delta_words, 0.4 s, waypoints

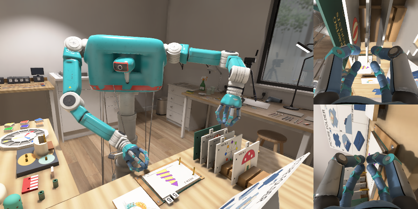R -30 431 584, 64 11 -76, 44 76 48, 10, tips 0 -11 120, 11 0 120, 0 12 120, -12 0 120. L 320 280 707, -15 98 -12, 98 13 -17, 30, tips 0 22 123, 21 0 123, 0 -21 123, -21 0 123. Base. Camera 477, 1 29 96, 100 -5 0

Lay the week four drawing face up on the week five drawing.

R left 8 up 37 away 10 tipnear 18 ccw 2 tipleft 7 open 18t500490503i510500502m500509502r491500502 L right 29 down 35 away 17 tipnear 3 tipright 4 open 1t500500500i500500500m500499500r500500500 B500500500
